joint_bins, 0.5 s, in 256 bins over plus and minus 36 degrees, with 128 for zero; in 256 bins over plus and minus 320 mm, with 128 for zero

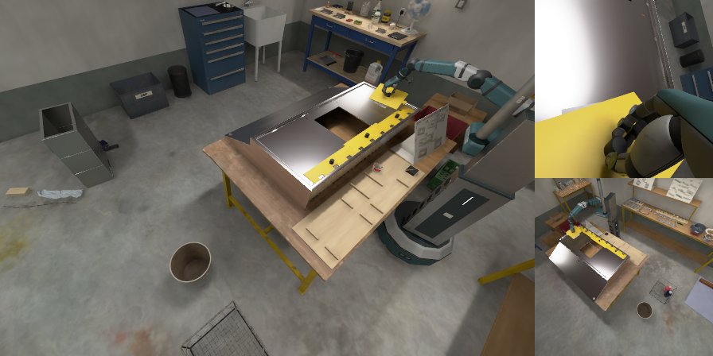R joints -73 68 36 54 -38, 278 702 265, 32 -24 -92, -24 91 -33, 17, tips 15 32 124, 24 64 125, 6 63 125. Torso joints 721. Base. Camera -1483 615 1087, 54 33 -77, 57 -82 5

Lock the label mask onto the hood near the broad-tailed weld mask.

128 141 127 116 128 6 128 128 128 128 128 128 128 128 128 128 128 128 128
